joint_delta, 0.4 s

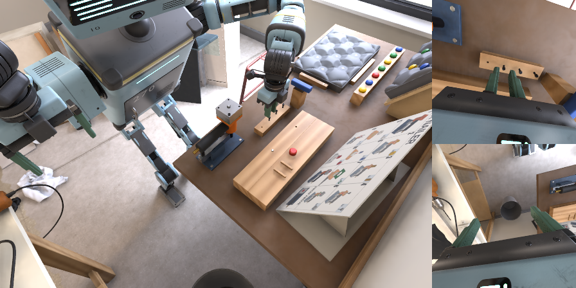R joints 38 132 24 112 -39 97 -147, 340 -344 363, 0 0 -100, 0 100 0, 110. L joints 136 51 -107 118 97 -81 65, 454 226 75, -1 -1 -100, -1 100 -1, 21. Torso joints 346. Base. Camera 787 -312 768, -45 37 -82, 71 69 -8

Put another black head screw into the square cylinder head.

L493500497502491506500500 B500500500
